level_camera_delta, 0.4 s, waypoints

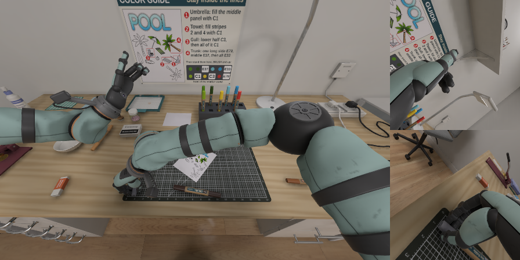R -193 416 163, 0 100 0, -100 0 -8, 10, tips 13 25 105, 20 48 106, 5 48 105. L -122 115 319, 88 -46 -10, -3 15 -99, 0, tips 54 -81 67, 19 -57 83, 4 -59 87. Base. Head 0 23. Camera 431, 0 69 72, 100 0 0

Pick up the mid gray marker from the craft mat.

R501477501501498500490t502520494i498492497m500493497 L500500501t500500500i500500500m500500500 B500500500
